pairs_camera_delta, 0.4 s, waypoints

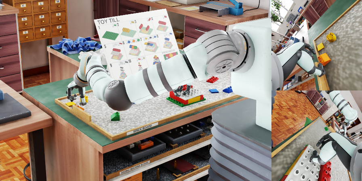R 178 23 1773, -8 94 33, -79 13 -59, 10, tips 14 24 89, 15 56 92, 6 37 63. L -223 50 1704, -1 93 37, 75 25 -61, 24, tips 13 -14 91, 13 -65 92, 5 -36 62. Camera 723, 1 -93 -37

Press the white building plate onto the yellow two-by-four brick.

R: position x=+51 y=-20 z=+32 rotation rx=-0.8 ry=-0.2 rz=+0.6 grip=+2 thumb thumb_x=+1 thumb_y=-2 thumb_z=+2 index index_x=+0 index_y=+0 index_z=+0 middle middle_x=+0 middle_y=+0 middle_z=+0 | L: position x=+0 y=-1 z=+0 grip=-1 thumb thumb_x=+0 thumb_y=+0 thumb_z=+0 index index_x=+0 index_y=+1 index_z=+0 middle middle_x=+0 middle_y=+0 middle_z=+0
